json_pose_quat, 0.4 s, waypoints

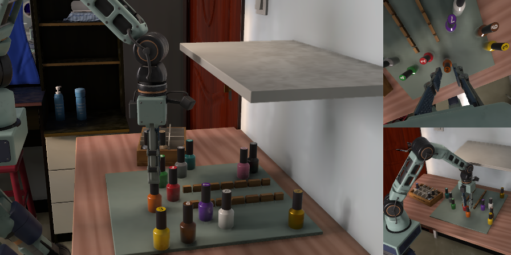R 423 -257 111, 0 0 -100, -19 -98 0, 35. Base. Camera 290 -1277 536, 20 93 -30, 98 -21 0
{"arm": {"position": [0.423, -0.257, 0.111], "rotation": [0.001, 0.995, -0.097, 0.001], "gripper": 0.035}, "base": [0.000, 0.000, 0.000]}

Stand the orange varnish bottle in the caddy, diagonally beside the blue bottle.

{"arm": {"position": [0.423, -0.257, 0.095], "rotation": [-0.001, 0.995, -0.096, -0.004]}, "base": [-0.001, 0.001, 0.000]}
